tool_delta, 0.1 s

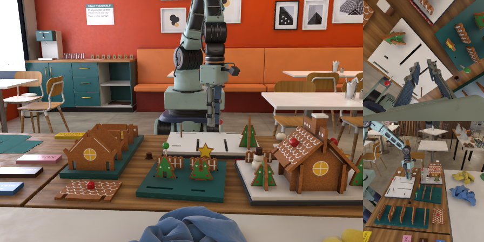R 106 255 1057, 0 100 1, -53 1 -85, 25. Base. Camera 382, 0 24 97, 100 1 0

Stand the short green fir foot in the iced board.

R517552503499501490500 B500500500
